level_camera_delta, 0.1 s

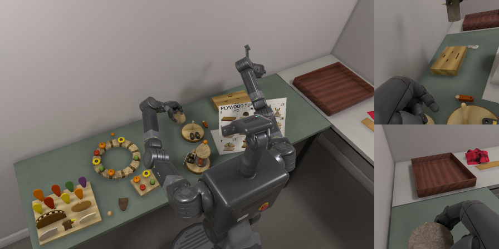R 479 1098 1405, 2 77 64, 100 0 -3, 54, tips 17 10 125, 24 79 125, 6 79 125, -10 43 56, -22 42 51. L 43 1221 1121, 48 87 -7, -49 20 -85, 27, tips 14 -18 124, 15 -76 125, 6 -44 74, -10 -40 66, -22 -39 60. Base. Camera 1374, 6 75 66, 100 -7 0

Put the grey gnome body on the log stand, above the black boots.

R500500500500500500485t501522497i499489498m500489497r500500500l500500500 L522509508486474479499t500500500m500500500r500500499l500500500 B500500500
